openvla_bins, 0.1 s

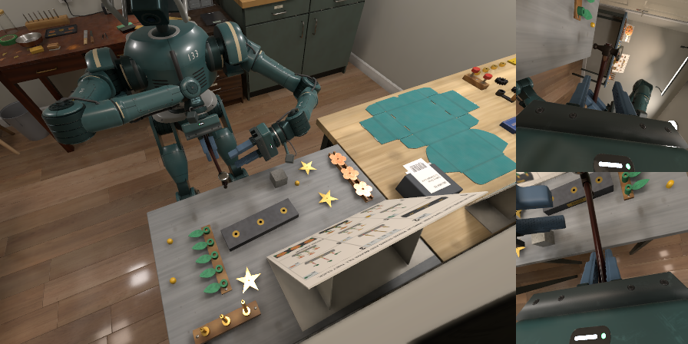R -144 -50 784, 29 91 30, -91 36 -20, 13. L -64 -38 724, -87 50 0, -28 -49 -83, 41. Base. Camera 694, -2 -61 -79

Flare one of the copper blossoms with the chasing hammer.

128 123 123 129 127 127 0 134 124 127 127 130 126 172 128 128 128
